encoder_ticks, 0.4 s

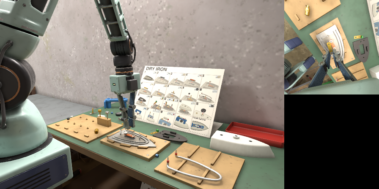R joints 29 21 36 127 -26 39 -53, 403 4 931, 1 -6 -100, 98 -18 2, 12. Torso joints 368. Base. Camera -108 -480 1204, 75 62 -23, 63 -78 -2
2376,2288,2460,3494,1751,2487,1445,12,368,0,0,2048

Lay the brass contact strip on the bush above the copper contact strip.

2370,2318,2457,3489,1677,2458,1357,9,368,0,0,2048
